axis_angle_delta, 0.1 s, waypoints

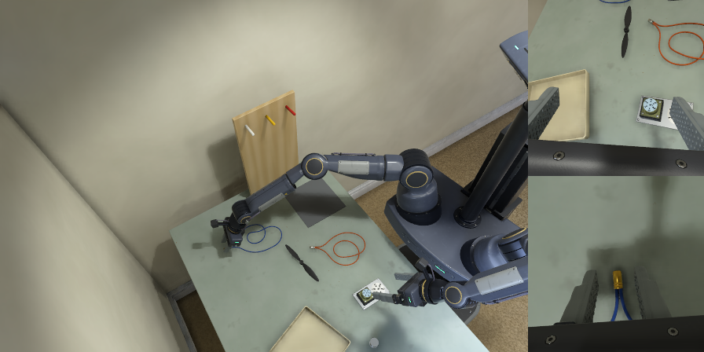R 688 -550 35, 44 -16 -88, -34 -94 0, 35. L 405 11 257, 30 -70 -65, -93 -6 -36, 110. Base. Camera 871 204 1425, -29 -53 -79, -79 60 -11

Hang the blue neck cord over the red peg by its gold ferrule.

right position: 0.1 0.0 -0.5; rotation: -0.87 -0.33 0.37 0.5; gripper: 3.2
left position: 0.0 0.0 0.0; rotation: -0.64 -0.77 0.01 0.1
base: 0.0 0.0 0.0
